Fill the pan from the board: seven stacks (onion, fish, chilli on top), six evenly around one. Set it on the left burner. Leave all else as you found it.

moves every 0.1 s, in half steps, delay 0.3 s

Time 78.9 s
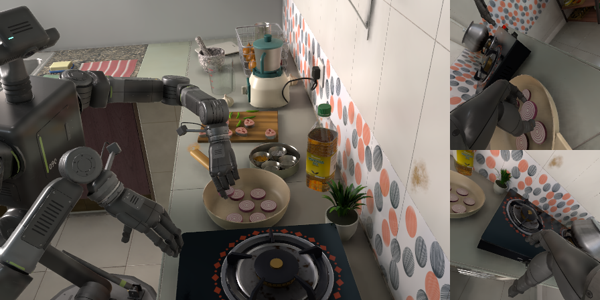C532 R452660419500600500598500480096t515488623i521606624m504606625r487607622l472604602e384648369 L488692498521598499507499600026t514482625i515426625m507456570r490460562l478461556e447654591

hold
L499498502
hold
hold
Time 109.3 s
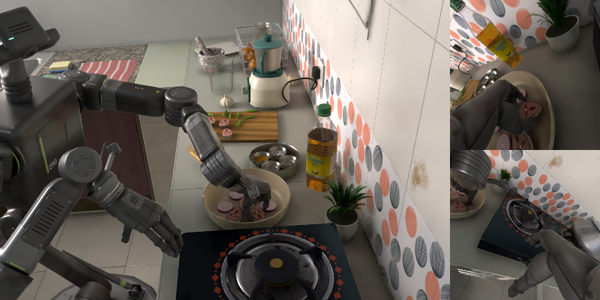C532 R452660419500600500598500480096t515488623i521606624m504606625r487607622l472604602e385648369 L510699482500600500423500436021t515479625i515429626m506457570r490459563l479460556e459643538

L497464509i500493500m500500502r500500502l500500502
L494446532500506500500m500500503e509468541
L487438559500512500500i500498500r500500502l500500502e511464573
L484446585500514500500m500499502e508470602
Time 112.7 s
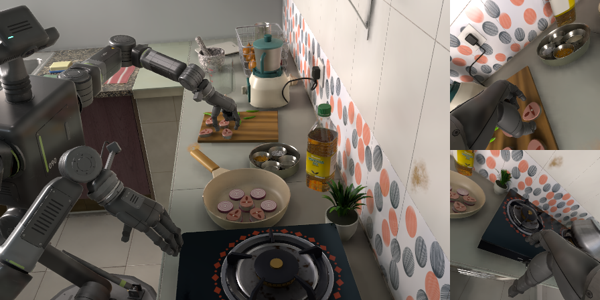C532 R452660419500600500598500480096t515488623i521606624m504606625r487607622l472604602e384647369 L489693592500600500400500495033t515486625i515421626m506457574r491460566l478461559e399631633

L500528500
L498528499t500495500i500506500
L500514500t500495500i500506500
L501504498t500495500i500506500
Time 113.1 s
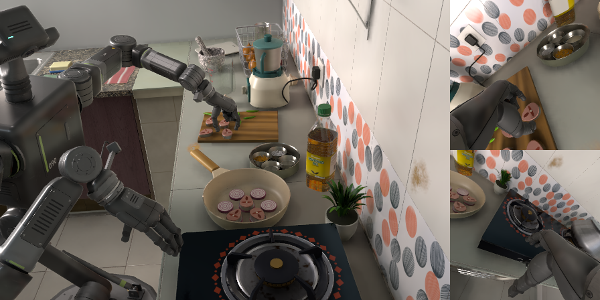C532 R452660419500600500598500480096t515488623i521606624m504606625r487607622l472604602e384647369 L489694591500600500400500495031t515485625i515422626m506457574r491460566l478461559e399631633

L498500499t500495500i500507500
Lt500499499i500503499
Lt501497499i501505499m500500499r500500499l501500499
Li501504499m500500497r500500498l501500498
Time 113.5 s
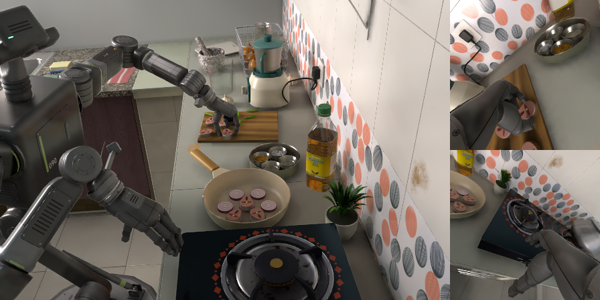C532 R452660419500600500598500480096t515488623i521606624m504606625r487607622l472604602e384647369 L490698591500600500400500496021t515479625i515429626m506457574r491460566l478461559e400632632

L500496500t500495499i500504499r499500497
L500490500m500500497l500500498
L500480500
L499462497
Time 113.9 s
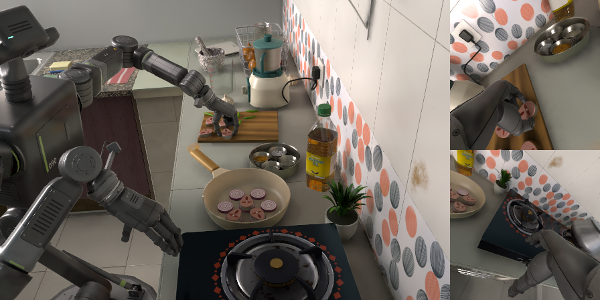C532 R452660419500600500598500480096t515488623i521606624m504606625r487607622l472604602e384647369 L489698591500600500400500496021t515479624i515430626m506457573r491460565l479461558e400632632

L499452497500502500500
L499464497
L498484499
hold
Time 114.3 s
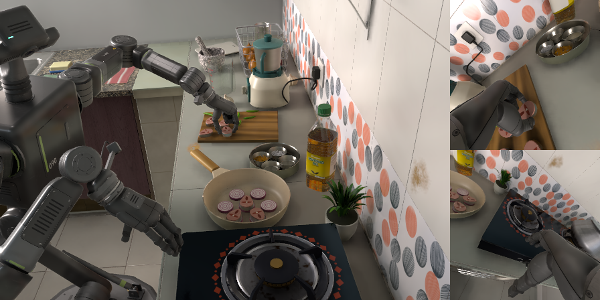C532 R452660419500600500598500480096t515488623i521606624m504606625r487607622l472604602e384647369 L489695592500600500400500495020t515478624i515430625m506457570r490460563l479460557e399631633

hold
hold
hold
L506488475500510500500
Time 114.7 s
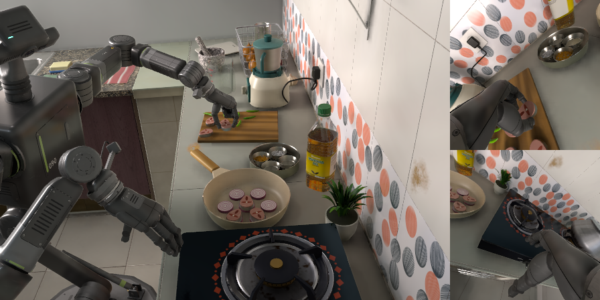C532 R452660419500600500598500480096t515488623i521606624m504606625r487607622l472604602e384647369 L489690592500600500400500496020t515478624i515430625m506457570r490460563l479460556e398631633

L515478448500522500500
L520474427500532500500
L522476421500536500500
L522482417500538500500
L524484415500540500500e558498477
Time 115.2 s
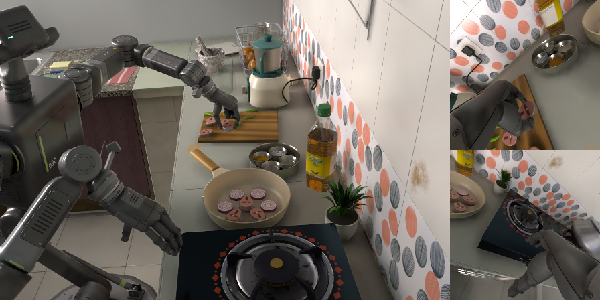C532 R452660419500600500598500480096t515488623i521606624m504606625r487607622l472604602e384647369 L491688585500600500400500506020t515478624i515430625m506457570r490460563l479460556e401631632

L522488415500540500500
L524490417501538498500
L522494415500538500500
L522496417500538500500
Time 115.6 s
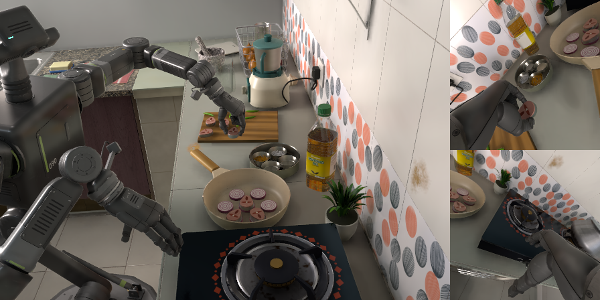C532 R452660419500600500598500480096t515488623i521606624m504606625r487607622l472604602e384648369 L496685568500600500406500534020t515478624i515430625m506457570r490460563l479460556e412632628

L522494417498538499500
L522496417498540499500
L522496417500540500500
L522496417500538500500
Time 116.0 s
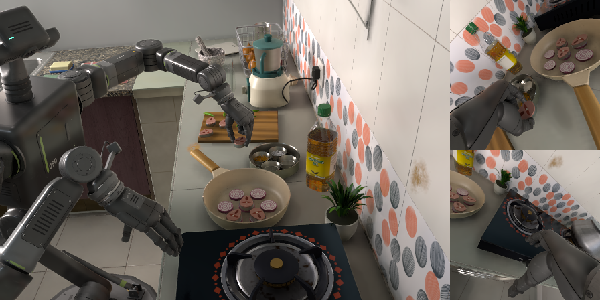C532 R452660419500600500598500480096t515488623i521606624m504606625r487607622l472604602e384648369 L501684550500600500419500558020t515478624i515430625m506457570r490460563l479460556e425632621

L522494417499538497500e558500439
L522496417499538497500
L521498418501538498500
L521502418500538500500
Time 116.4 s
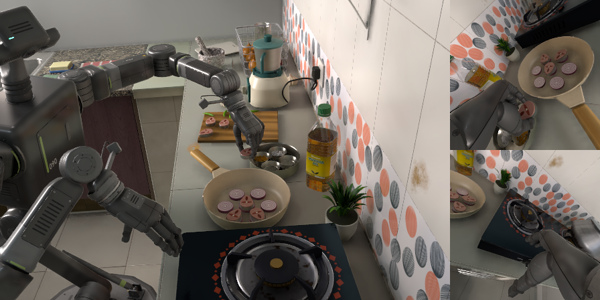C532 R452660419500600500598500480096t515488623i521606624m504606625r487607622l472604602e384648369 L506683535499600500435499576020t515478624i515430625m506457570r490460563l479460556e437634610

L524504417500540500500
L523508419500538500500
L520516420501538498500
L520524422499538497500
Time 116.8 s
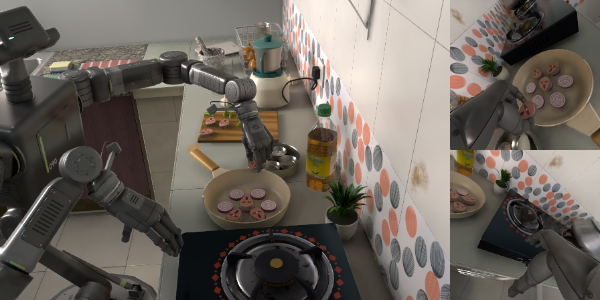C532 R452660419500600500598500480096t515488623i521606624m504606625r487607622l472604602e384648369 L510684518500600500459500591020t515478624i515430625m506457570r490460563l479460556e449635596

L519540430498536499500
L515552444500530500500
L509550467501520498500e510518434
L502536488
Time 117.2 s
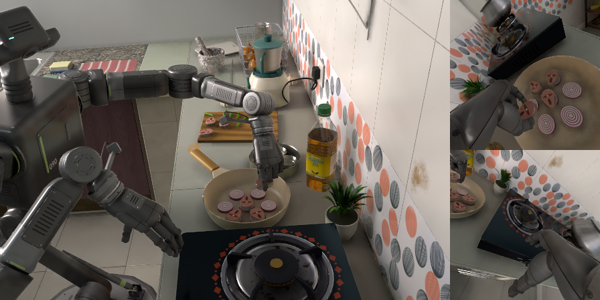C532 R452660419500600500598500480096t515488623i521606624m504606625r487607622l472604602e384648369 L515687501500600500486500599020t515478624i515430625m506457570r490460563l479460556e457639576

L499518502499502497500
hold
L499498504
hold
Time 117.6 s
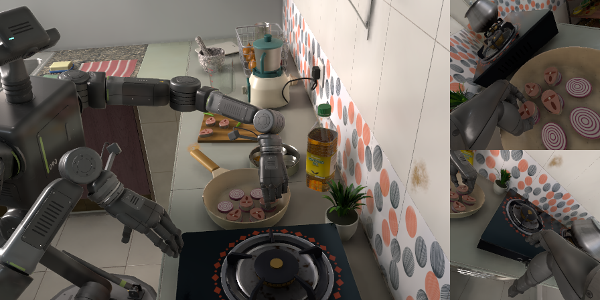C532 R452660419500600500598500480096t515488623i521606624m504606625r487607622l472604602e384648368 L518698492500600500501500600020t515478624i515430625m506457570r490460563l479460556e459644562

hold
L499498502
Lt500498500i501502500
L497500501t500499500i500501500
Lt500501500i500499500
Lt500502500i500498500
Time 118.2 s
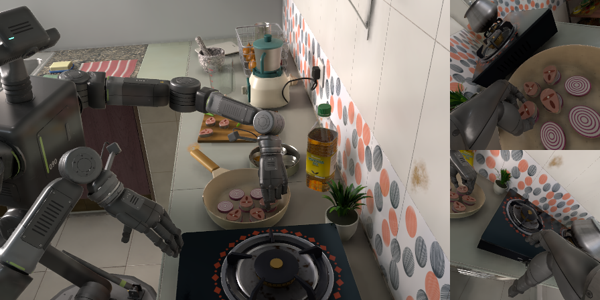C532 R452660419500600500598500480096t515488623i521606624m504606625r487607622l472604602e384648368 L518698493501600500501500600020t515478624i515430625m506457570r490460563l479460556e459644562

L499498504t500503500i500498500
Lt500503500i500497500
L499490504t500506500i500493500m500500502r500500501l500500501
L497472503t500504500m500500503r500500502l500500502
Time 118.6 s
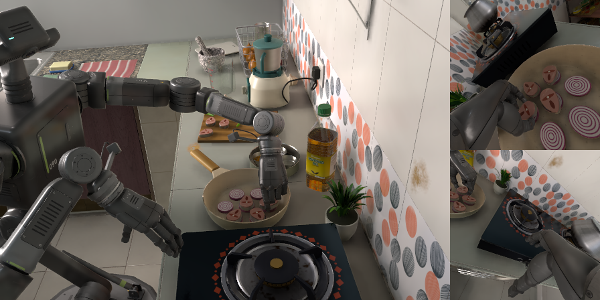C532 R452660419500600500598500480096t515488623i521606624m504606625r487607622l472604602e384648368 L518699492501600500501500600023t515480624i515428626m506457570r490460563l479460556e459645562

L490452518500498500500m500500503
L480438542500494500500m500500502r500500502
L468442570500488500500l501500501
L460454588499486502500e470478608
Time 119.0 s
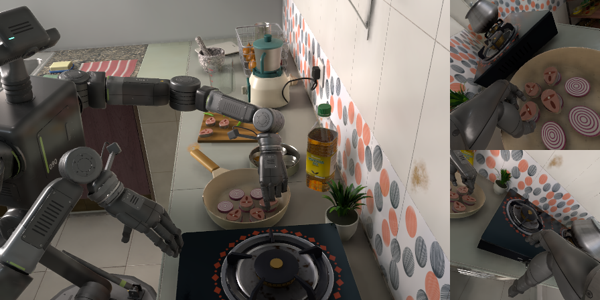C532 R452660419500600500598500480096t515488623i521606624m504606625r487607622l472604602e384648368 L517695493500600500501500600031t514485624i515421626m506457572r490460564l478460558e459644563

L454470599499486502500r500500501e461482609
L454482600499486502500m500500501e452488606
L452492598500486500500
L452498600500486500500
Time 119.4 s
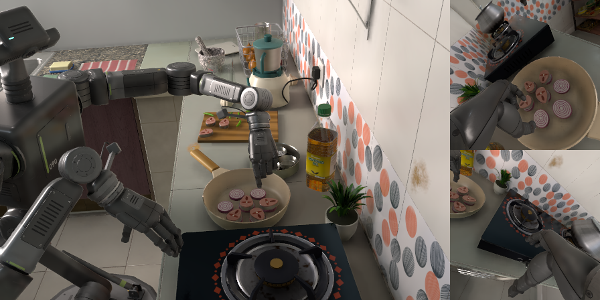C532 R452660419500600500598500480096t515488623i521606624m504606625r487607622l472604602e384648368 L511685508500600500493500600032t514486624i515421626m506457574r490460565l479461559e456639580

L454498600499486502500
L454500600501488503500
L452500600502488501500
L452502600500486500500
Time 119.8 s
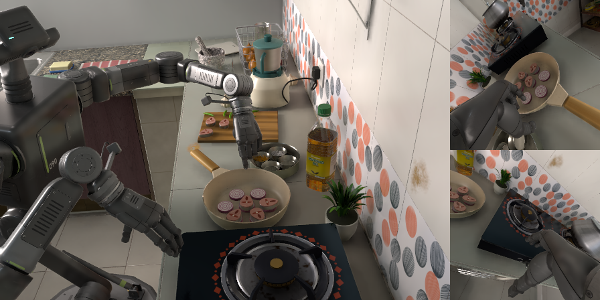C532 R452660419500600500598500480096t515488623i521606624m504606625r487607622l472604602e384648368 L501684528501600500483500598032t514486624i515421626m506457574r490460566l479461559e444637602

L452502600499486502500
L454502600499486502500
L454500599500486500500
L452500598500486500500
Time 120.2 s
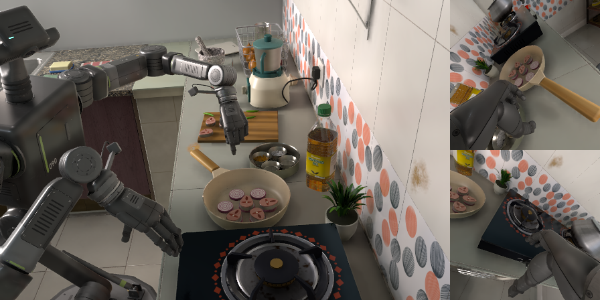C532 R452660419500600500598500480096t515488623i521606624m504606625r487607622l472604602e384648369 L492684549501600500473500596032t514486624i515421626m506457574r490460566l479461559e429637618

L452502600502486501500
L452504600500486500500
L455508597500486500500
L455516597499486502500
